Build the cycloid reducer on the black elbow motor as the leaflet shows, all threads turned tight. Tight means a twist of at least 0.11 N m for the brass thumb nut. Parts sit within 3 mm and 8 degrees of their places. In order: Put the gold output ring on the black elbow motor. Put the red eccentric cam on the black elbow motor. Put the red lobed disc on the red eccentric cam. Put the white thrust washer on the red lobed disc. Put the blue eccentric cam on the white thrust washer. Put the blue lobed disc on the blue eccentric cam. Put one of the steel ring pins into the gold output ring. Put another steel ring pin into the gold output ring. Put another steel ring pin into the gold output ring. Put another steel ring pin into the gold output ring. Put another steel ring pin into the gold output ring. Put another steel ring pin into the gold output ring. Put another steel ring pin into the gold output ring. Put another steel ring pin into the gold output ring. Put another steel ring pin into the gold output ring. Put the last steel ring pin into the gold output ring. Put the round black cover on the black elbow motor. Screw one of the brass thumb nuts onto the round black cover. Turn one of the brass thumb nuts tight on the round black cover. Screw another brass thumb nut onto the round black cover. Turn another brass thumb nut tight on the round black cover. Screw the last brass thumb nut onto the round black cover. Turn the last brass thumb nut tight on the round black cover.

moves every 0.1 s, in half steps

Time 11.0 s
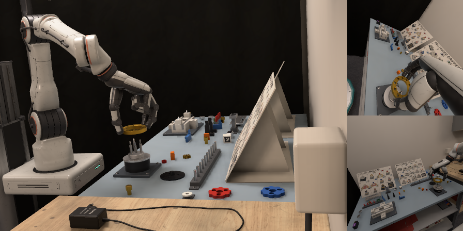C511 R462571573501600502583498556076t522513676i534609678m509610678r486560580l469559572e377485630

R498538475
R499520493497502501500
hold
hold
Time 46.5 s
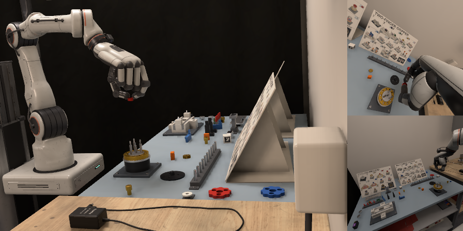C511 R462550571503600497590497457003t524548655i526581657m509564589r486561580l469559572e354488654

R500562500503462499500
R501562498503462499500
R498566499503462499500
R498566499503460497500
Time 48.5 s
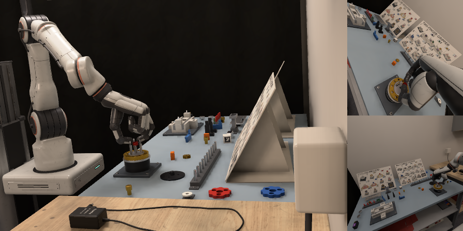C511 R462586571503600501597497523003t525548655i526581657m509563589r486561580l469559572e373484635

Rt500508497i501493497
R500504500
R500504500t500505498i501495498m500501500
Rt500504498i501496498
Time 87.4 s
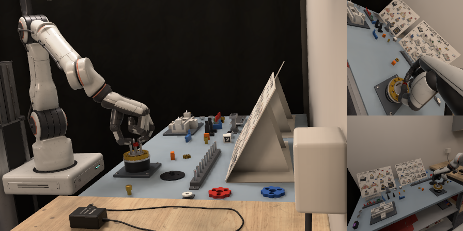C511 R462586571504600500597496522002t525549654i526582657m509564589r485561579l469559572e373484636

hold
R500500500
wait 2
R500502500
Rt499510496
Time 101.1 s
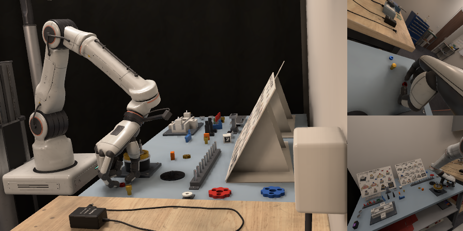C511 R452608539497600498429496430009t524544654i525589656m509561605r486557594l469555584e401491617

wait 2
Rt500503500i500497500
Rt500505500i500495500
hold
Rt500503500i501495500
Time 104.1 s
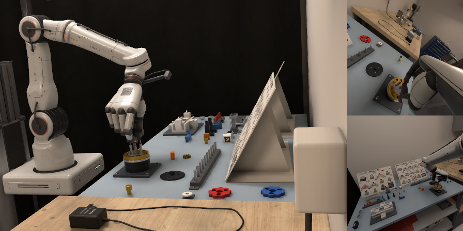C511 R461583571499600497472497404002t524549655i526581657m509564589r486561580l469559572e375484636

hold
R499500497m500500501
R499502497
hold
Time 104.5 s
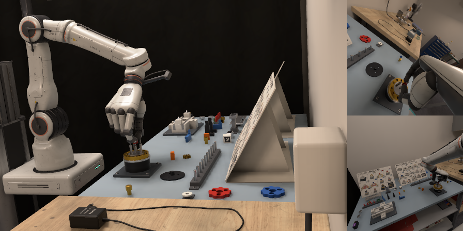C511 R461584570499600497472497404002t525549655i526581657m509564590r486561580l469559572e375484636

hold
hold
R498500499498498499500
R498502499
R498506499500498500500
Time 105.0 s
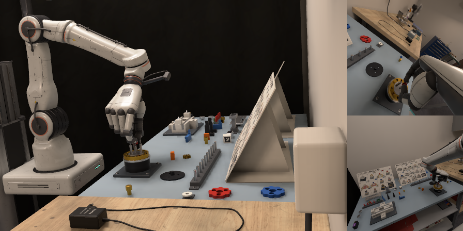C511 R461584570499600496473496404002t525549655i526581657m509564590r486561580l469559572e375484636

R498508499
R498506499
R498504499
R500504500
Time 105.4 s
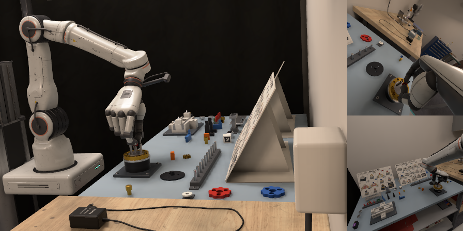C511 R461586570499600497473496404002t525548655i526581657m509564590r486561580l469559572e375484636

R500504500
R498504499t500505497l501500501
R498504499t500506497i501495498
Rt499505498i500497499
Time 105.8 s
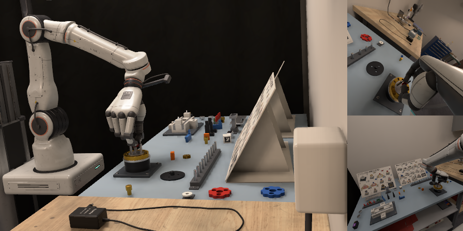C511 R461587570499600497473496404002t525548655i526581657m509564590r486561580l469560573e375484635

hold
Rt500505498
Rt500506498i501495498
Rt500507497i501494497
R498502499t500508496i501493496m500500499
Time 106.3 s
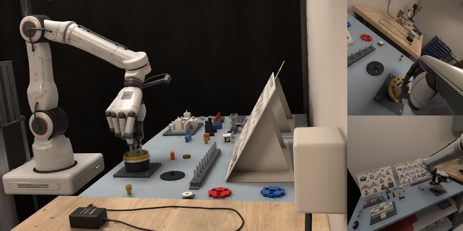C511 R461587570499600496473496404002t524549655i526581657m509564590r486561580l469560573e376484635

Rt501509496i502492496l500500499
R497504501t501510496
hold
Ri501491495
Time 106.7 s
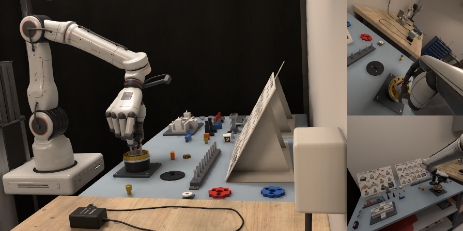C511 R461587570499600496473496404002t525549655i526581657m509564589r486561580l469560572e376484635

R498502499
hold
hold
R498508499
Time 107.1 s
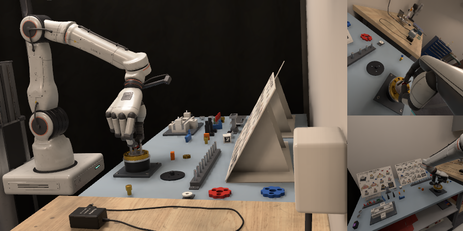C511 R461587570499600497473496404002t525549655i526581657m509564589r486561580l469560572e376484635

R498514499
R498516499
R498514499
R498510499
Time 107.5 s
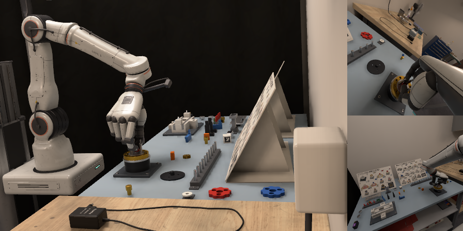C511 R461590570499600496473496404002t525549655i526581657m509564589r486561580l469560572e377484635

hold
hold
R501502498503500512500t500508496i502493496
R503502499508500527500t499507497i501494497
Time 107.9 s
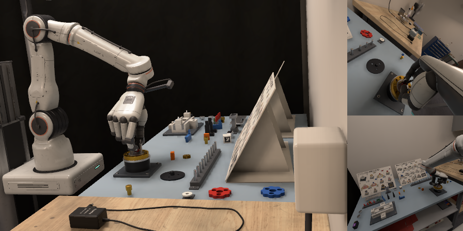C511 R461590570492600498473496404002t525549655i526581657m509564589r486561580l469560572e379485634

R505502498510502533500t499506497i501495498
R505504498510502533500t499505497i500496498
R505504498508500532500t500505498
R505504498509500530500t500504498i501497498m500500501l501500501
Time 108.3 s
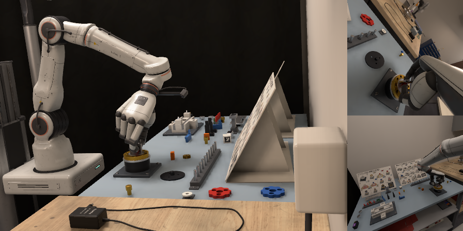C511 R461591570468595505473496404002t524549655i526581657m509564589r486561580l469560572e394487630

R503502499505500519500m500500502r500500501l501499501
R501500498501500507500l501499502
Rm500500502r500500502
Rt501503499i500498499m500499503r500499502l501499502
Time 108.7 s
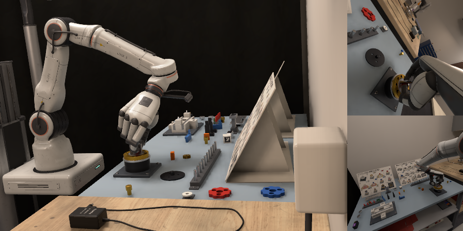C511 R461591570463593507473496404002t523549655i526581657m509564591r486560581l469559574e400489628

Rt501502499
Rt500501500i500499500m500500499r500500499l500500499
Rt500499500i500501500
Ri500502500
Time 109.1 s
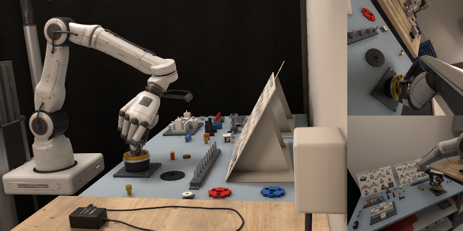C511 R461591570463593506473496404003t523548655i526581657m509563591r486560581l469558573e399489628

Rt500498500i500503500
Ri499504500m500499504r500499503l500499502
Rt501499500m500499508r500500505
Rt501500500m500500509r500499505l501498508
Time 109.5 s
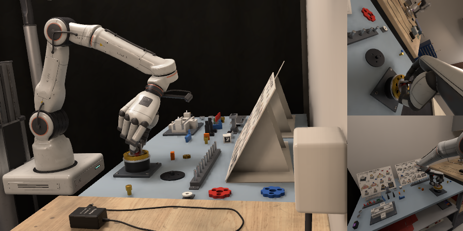C511 R461591570463593506473496404006t524547655i525586657m509562597r486559585l469557575e400489628

Rm499500509r500496506l501499505
Rm499498505r500497506
R497496501m500499504r500498505l500500502
R497482501m500500503l500500502
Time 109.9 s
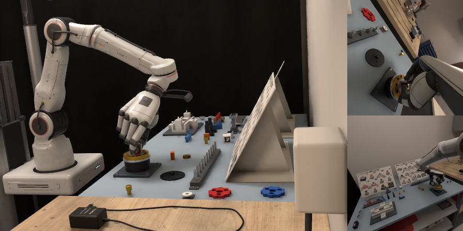C511 R461590570463593507473496404005t524547655i525586657m509561604r486556591l469556581e399489628

R498464499r500501502l500500502
R500448500r500501502l501500502
R497442501l501500502
R498446499
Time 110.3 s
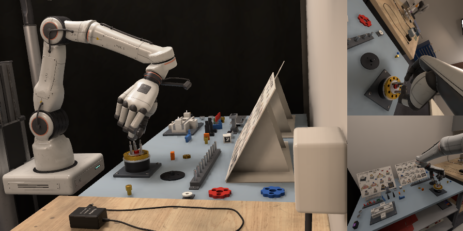C511 R461579570463593506473496404006t524547655i525586657m509561605r486557593l470556583e396488629

R498458499l500499502
R500476500
hold
hold
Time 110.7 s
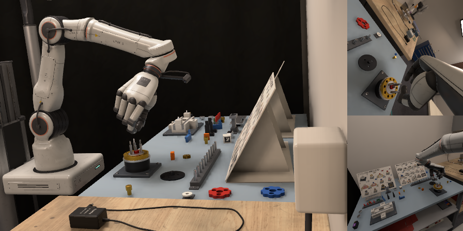C511 R461575570463593506473496404006t524547655i525586657m509561605r486557594l469555585e394487630

hold
hold
R499470497501494498500t500495500i499505500
R506446492500486496500t500489501i499511499
R529454469499472491500t499484502i498515502
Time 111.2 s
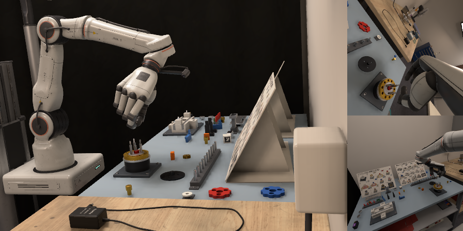C511 R462569569464593504478496403012t524542655i524591657m509562605r486557594l469555585e392487630

R553482442498458488500t496483511i497517512
R568506427499456487500t496489512i498511513
R572520424500460485500t497495509i499505508
R572526422502462486500i500501502
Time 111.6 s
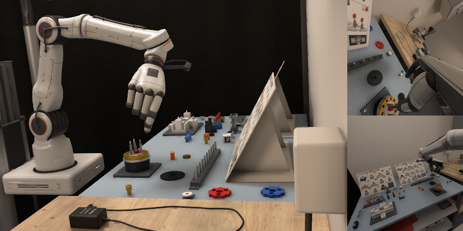C511 R476569554471596495508498400037t520526667i522608669m509562605r486557594l469555585e393487628

R571526421501460483500t499500501
R571526420501460483500
R571526421503462484500t501498501
R571526421503462484500
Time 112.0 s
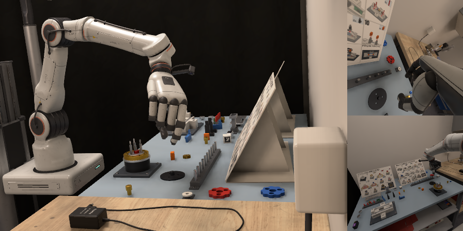C511 R492575537481598492536500407038t520526668i522608669m509562605r486557594l469555585e400490621

R571526420503460482500
R569526421505462483500
R570524419504464485500
R565524424504466486500
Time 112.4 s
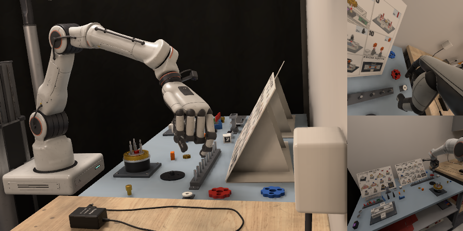C511 R509581520491599493561500421039t521524669i522608669m509562605r486557594l469555585e409497609

R560524430504468486500
R554528436506468487500
R545536445507468488500
R528546464505474489500
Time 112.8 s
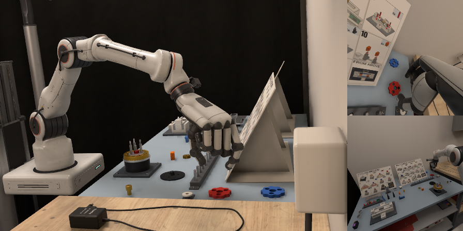C511 R521588506497600497579500439039t521524669i522608669m509562605r486557594l469555585e418510594

R512548483504482491500
R503530497
R500510500500498496500
hold
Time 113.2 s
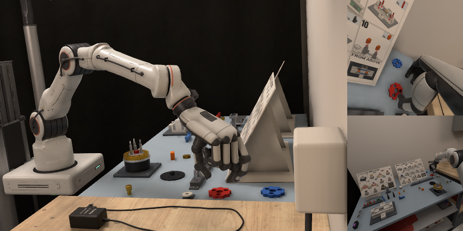C511 R523594503501600498584498446039t521524669i522608669m509562605r486557594l469555585e420514590

hold
hold
hold
R498498504
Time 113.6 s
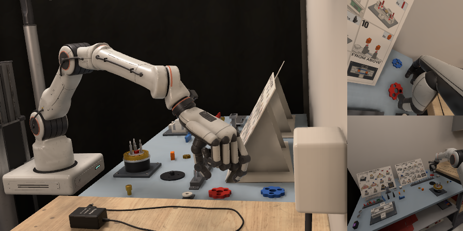C511 R523595504501600498584498446039t521524669i522608669m509562605r486557594l469555585e419513590

hold
R498496504
hold
hold
hold
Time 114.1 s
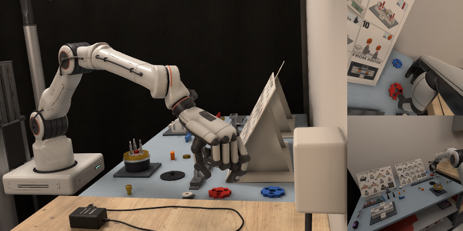C511 R523594504501600498584498446039t521524669i522608669m509562605r486557594l469555585e419513591

R494524513
R491548522
R492554518
R495540507
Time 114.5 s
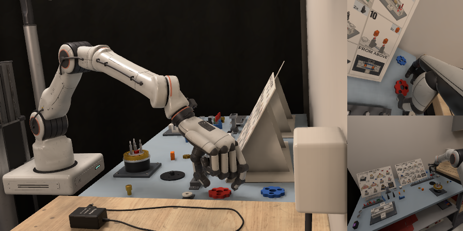C511 R522603507502600498584498446039t521524669i522608669m509562605r486557594l469555585e419512591

R497522501
R497508501
hold
hold
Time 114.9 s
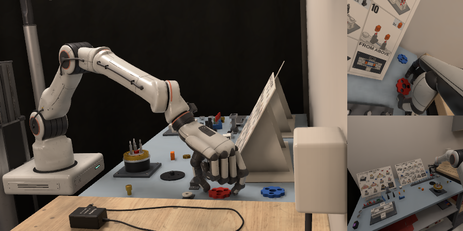C511 R522605507501600498584498445039t521525668i522608669m509562605r486557594l469555585e419513591

R499510502t500502497i500497495
R499512502501500498500t502505490i501495491
R499514502i501496491
R497510501t502504491i501496492
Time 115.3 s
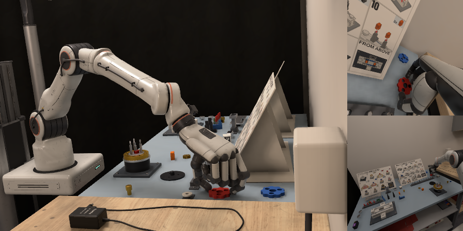C511 R522607507501600499584499445032t522529660i523603661m509562605r486557594l469555585e420514591

R497502501t501504495i501496496
Ri501495497
Rt499501503i500499500l501500499
Rt499504503i500495500m500500496r499501497l501501497
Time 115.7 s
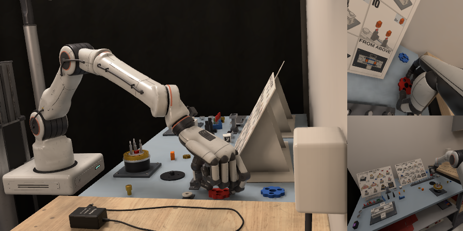C511 R522608507502600499584498445029t523531656i523601657m509562605r486557594l470555585e420514591

Rt500508501i501492498m500499495r500500496l501501496
Rt500509499r500500496
Rt501509497i502491496m500500495r500500496l501501496
Rm500500495r500500496
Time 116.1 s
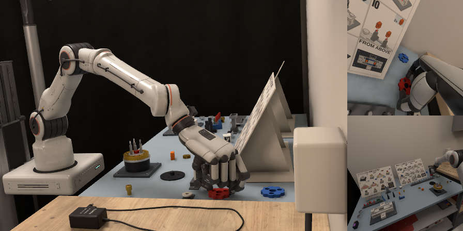C511 R522607507502600499584498445027t523532659i523600657m509561600r486557589l470556580e420513591

Rr500500496l501501497
Ri501492497m500500496r500501496l500501497
Rm500500496r499501496l500500497
R497492501m500500496r499501496l500501497
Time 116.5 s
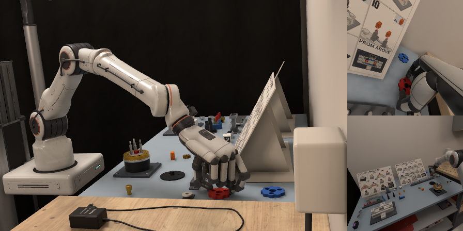C511 R522607507502600499584498445027t523532658i524600657m509561594r486558584l470558576e420513591

R497478503m500501496r499501496l500501497
R492452508500506500500
R483432519500510500500t501510494i501492497m500502498r500502498l500501498
R462434543499514502500
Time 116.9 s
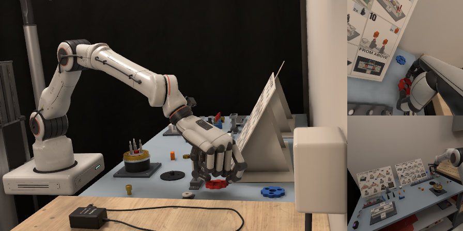C511 R520599508502600499582498442027t523532658i524600657m509562590r486559580l469559573e417509594

R441448566499518502500
R429458579499518502500m500501499r499502499
R426462581501516503500
R426468581501516503500
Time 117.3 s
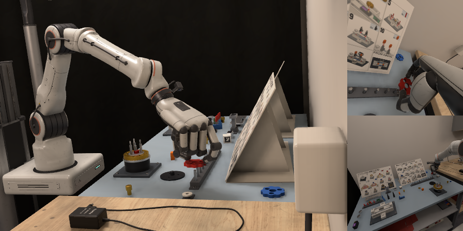C511 R506589524503600498573497432028t523533655i523600657m509564589r485561579l469560572e403494609

R425468583501516503500
R425468583503516503500
R426468581502516505500
R424468581502518505500
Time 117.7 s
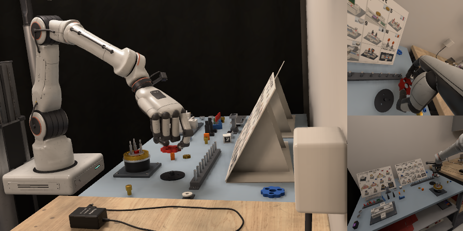C511 R490582541503600497564496423028t523533655i523600657m509564589r485561579l469560572e386486626

R423468582503518503500
R424468581503516503500
R426468581502516505500
R426472581502518505500
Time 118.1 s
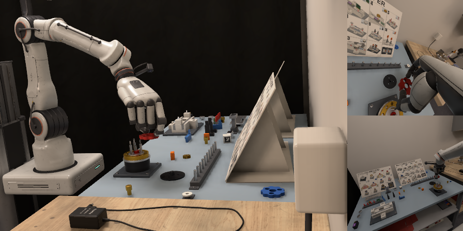C511 R474575559503600497553496415028t523533655i523600657m509564589r485561579l469560572e367484640

R430482577505518504500
R451512553505514504500
R475540528504510506500
R491536511502506505500
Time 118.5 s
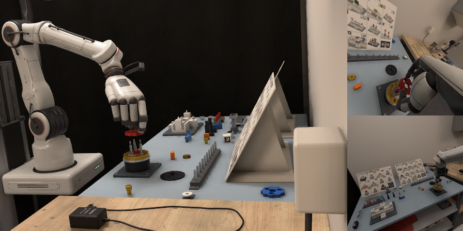C511 R463577571502600497543497410028t523533655i523600657m509564589r485561579l469560572e355486645

R498514504
R500500500502500501500
hold
hold
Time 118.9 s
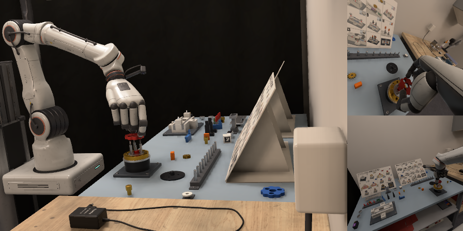C511 R463579572501600498542498409028t523533655i523600657m509564589r485561579l469560572e355486645

hold
hold
R499500497
hold
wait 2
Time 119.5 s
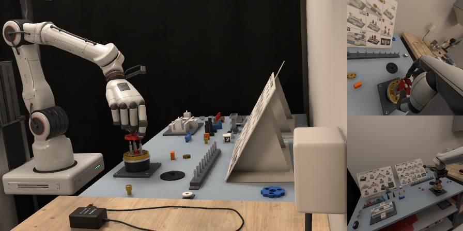C511 R463579571501600498542498409028t523533655i523600657m509564589r485561579l469560572e356486645

R500500500500502500500
R501506503
R501520503
R500534500
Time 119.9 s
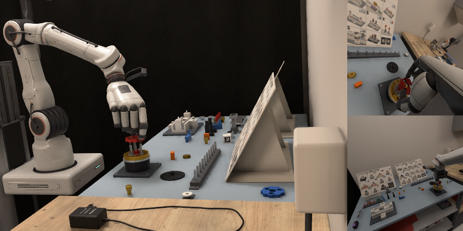C511 R463582572501600498541498409028t523533655i523600657m509564589r485561579l469560572e356486644

R498540499
R498538499
R498522499
hold
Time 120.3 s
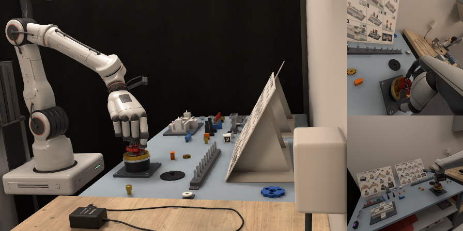C511 R463589571501600499541498409028t523533655i523600657m509564589r485561579l469560572e359485643

R499498502
hold
R500500500
R501500498
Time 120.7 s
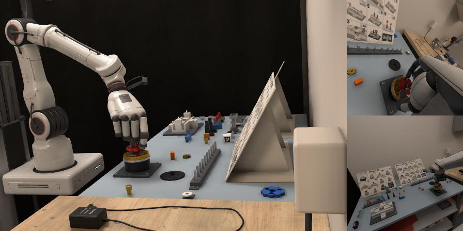C511 R463589572501600498541498409028t523533655i523600657m509564589r485561579l469560572e359485643

R503502499
R503502499
R501502498
R500504500
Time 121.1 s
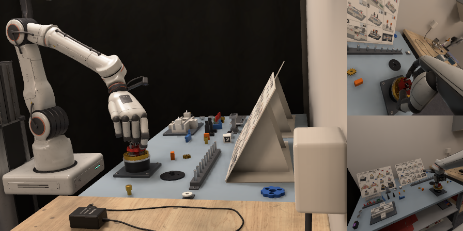C511 R463589571501600498541498409028t523532655i523600657m509564589r485561579l469560572e360485643

R500504500
R500502500
hold
hold
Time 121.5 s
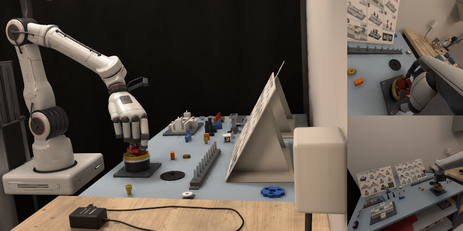C511 R463590572501600498541498409028t523532655i523600657m509564589r485561579l469560572e360485643

R498508499
R498514499
hold
R500502500
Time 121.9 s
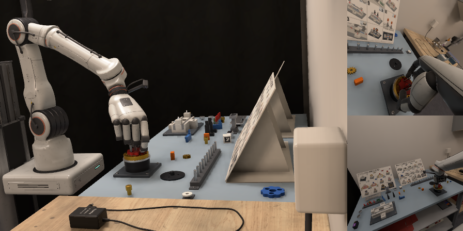C511 R463592571501600498541498409028t523533655i523600657m509564589r485561579l469560572e360485642

hold
Rt501509498i501490497
R499500502502500501500t501507498i501493497
Rt500502499i500498499
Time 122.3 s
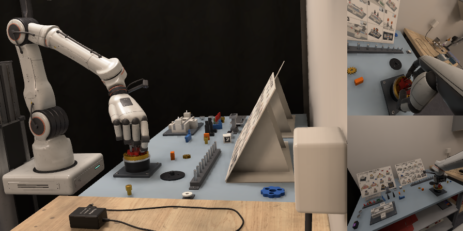C511 R463592572501600499541499409028t523533655i523600657m509564589r485561579l469560572e361485642

R498500499t500499501i500501500
Rt499498503
R500498500t499497505i499502502
Rt500497506i499503504
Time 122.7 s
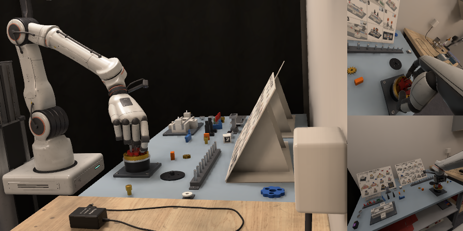C511 R463591572501600499541499409032t523530659i523602658m509564589r485561579l469560572e361485642

Rt498498505i499503505
Rt499500501
Rt500500499
Rt502500499
